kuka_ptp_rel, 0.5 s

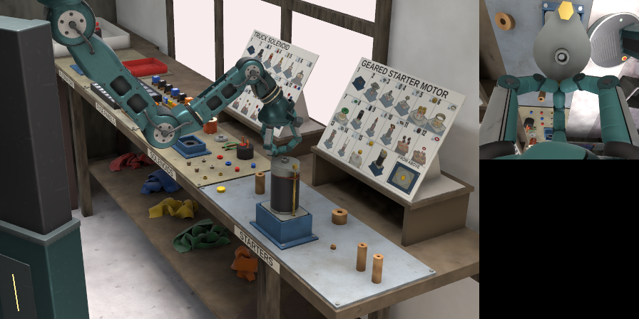R joints 39 28 96 -10 -85 -166, 451 -331 212, 1 0 -100, -56 83 -1, 5, tips 0 -10 135, 9 5 135, -10 6 135. Torso joints 828. Base. Camera -1070 -1146 951, 78 48 -40, 52 -85 0

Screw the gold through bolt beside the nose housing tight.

PTP_REL {A1 -5.37, A2 9.97, A3 -18.94, A4 -29.64, A5 -22.16, A6 56.06}
GRIP(9.0)
SET_thumb({thumb_x 0.0, thumb_y -1.6, thumb_z 1.3})
SET_index({index_x 0.5, index_y 0.3, index_z 1.1})
SET_middle({middle_x -0.3, middle_y 1.2, middle_z 1.9})
